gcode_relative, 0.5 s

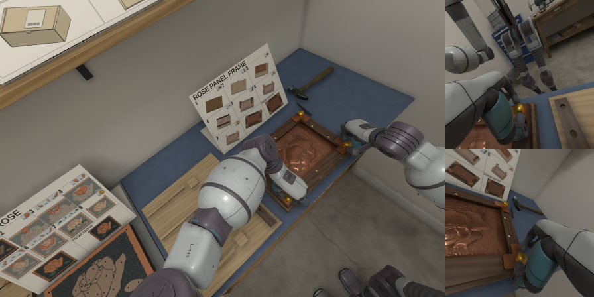R 525 -220 846, 4 -4 -100, 88 -48 6, 13, tips 25 34 133, 26 80 135, 9 55 80. L 485 104 847, -4 -1 -100, 88 47 -4, 13, tips 24 -34 134, 26 -80 135, 9 -55 79. Base. Camera 341 328 1607, 52 -16 -84, -52 -84 -16

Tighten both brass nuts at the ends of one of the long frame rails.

T1 G91 G1 X2.8 Y2.0 Z0.2 A-0.1 B0.1 C48.7 S13.7
T1 M100 (index) 0.0 1.2 0.0
T1 M100 (middle) 0.0 -0.9 9.3
T2 G91 G1 X2.9 Y1.0 Z0.2 A0.2 B0.0 C48.8 S15.0
T2 M100 (thumb) -0.2 0.0 0.0
T2 M100 (index) 0.0 -2.1 -0.3
T2 M100 (middle) 0.0 1.3 8.6
